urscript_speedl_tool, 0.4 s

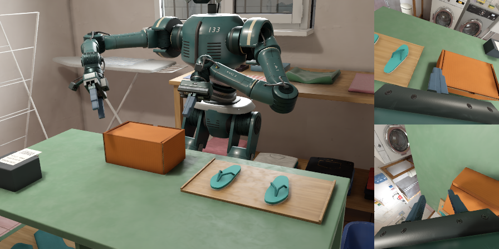R -308 376 1255, 20 69 -69, 9 69 72, 55. L -13 392 1254, -35 63 -70, -91 -3 42, 0. Base. Camera 565, -1 33 95, 100 3 0

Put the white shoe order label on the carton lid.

speedl(in_tool([0.110, -0.036, -0.024, 0.53, -0.33, -0.35]), a=5) # right
rq_move(126) # right
speedl(in_tool([0.060, -0.022, 0.031, 0.01, -0.67, 0.04]), a=5) # left
rq_move(254) # left
set_base([0.000, 0.000, 0.000])
